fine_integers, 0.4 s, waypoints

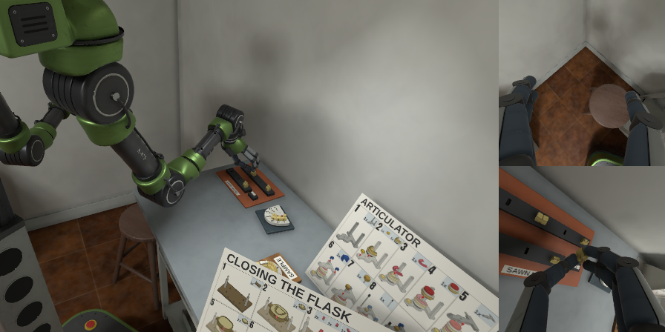R 659 -301 116, 31 -56 -77, -3 -82 58, 5, tips 0 -12 145, 12 12 147, -12 8 146. L 610 416 53, 57 20 -80, 21 -97 -9, 126, tips 0 75 145, 12 -74 147, -12 -74 147. Base. Camera -331 -768 849, 75 36 -56, 48 -87 9
65858,-30148,11556,24944,921,4110,513,0,-1228,14535,1151,1218,14679,-1152,772,14554,61049,41611,5264,-28321,-2639,-9277,12610,0,7518,14543,1151,-7409,14653,-1152,-7409,14653,0,0,0

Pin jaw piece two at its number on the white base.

64848,-32761,14439,20998,8898,4701,0,0,-1075,14470,1151,897,14572,-1151,724,14549,61054,41620,5280,-28312,-2638,-9293,12610,0,7520,14542,1152,-7410,14652,-1151,-7410,14652,23,41,1
